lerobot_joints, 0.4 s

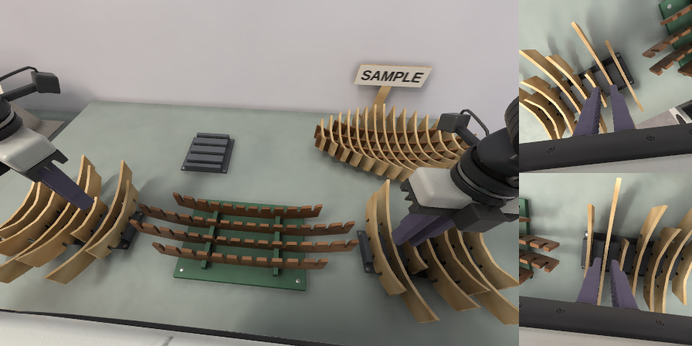R joints 109 65 -107 134 -84 85 -113, 325 -246 87, 0 0 -100, 0 -100 0, 17. L joints 130 85 -121 127 -82 95 20, 328 366 119, 0 -1 -100, -35 -94 1, 17. Torso joints 364. Base. Camera 145 7 467, 62 6 -78, 9 -100 0
{"right_j1.pos": 108.9, "right_j2.pos": 65.1, "right_j3.pos": -107.0, "right_j4.pos": 133.6, "right_j5.pos": -83.9, "right_j6.pos": 84.6, "right_j7.pos": -113.0, "right_grip.pos": 13, "left_j1.pos": 130.1, "left_j2.pos": 85.3, "left_j3.pos": -121.3, "left_j4.pos": 126.8, "left_j5.pos": -82.2, "left_j6.pos": 94.8, "left_j7.pos": 20.5, "left_grip.pos": 14, "t1.pos": 364.4, "forward.pos": 0.0, "left.pos": 0.0, "turn_left.pos": 0.0}

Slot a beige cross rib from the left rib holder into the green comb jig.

{"right_j1.pos": 108.9, "right_j2.pos": 65.1, "right_j3.pos": -107.1, "right_j4.pos": 133.6, "right_j5.pos": -83.9, "right_j6.pos": 84.7, "right_j7.pos": -112.9, "right_grip.pos": 13, "left_j1.pos": 129.5, "left_j2.pos": 91.8, "left_j3.pos": -119.1, "left_j4.pos": 121.9, "left_j5.pos": -85.5, "left_j6.pos": 99.5, "left_j7.pos": 26.3, "left_grip.pos": 14, "t1.pos": 364.4, "forward.pos": -0.1, "left.pos": 0.0, "turn_left.pos": 0.0}
